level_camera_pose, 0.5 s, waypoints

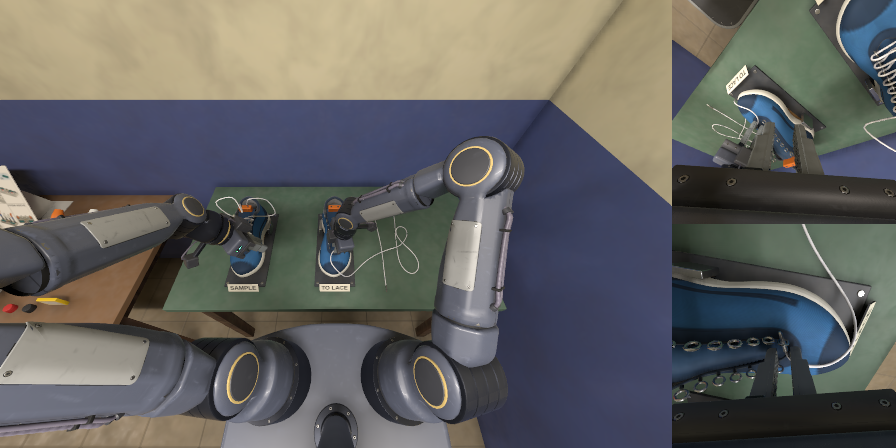R 1 687 397, -18 98 10, 23 14 -96, 13. L -210 531 315, 38 89 25, -65 6 75, 20. Base. Head 0 54. Camera 804, 0 81 59, 100 0 0
R500672349482598510523514404013 L448633329538589525435506575020 B500500500 E500500

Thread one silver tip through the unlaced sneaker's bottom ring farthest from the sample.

R504667349480596517516521403013
